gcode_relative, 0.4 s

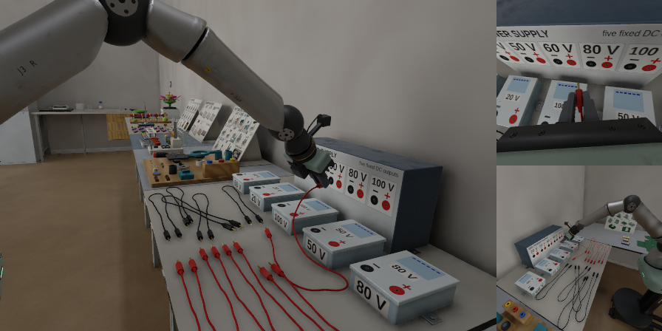R 814 -7 146, 70 10 -71, 6 -100 -8, 13. Base. Camera 236 -508 375, 55 80 -25, 83 -56 3

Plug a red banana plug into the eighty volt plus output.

G91 G1 X24.7 Y-42.2 Z-10.9 A0.4 B0.6 C-11.7 S0.2
